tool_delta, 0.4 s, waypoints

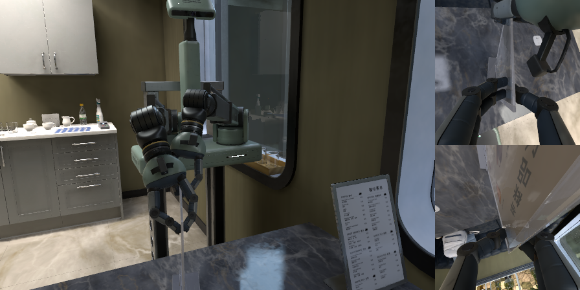R -75 272 544, 35 78 -51, 93 -23 29, 0, tips 0 -8 144, 12 7 145, -12 7 145. L -93 257 699, -15 87 -47, -97 -22 -11, 0, tips 0 9 144, 12 -6 146, -12 -7 146. Camera 557, 0 20 98, 100 1 0

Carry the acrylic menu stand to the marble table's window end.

R495528479508505485500t500527483i500477488m500477487 L498486476496501497500t500470480i500523487m500523487
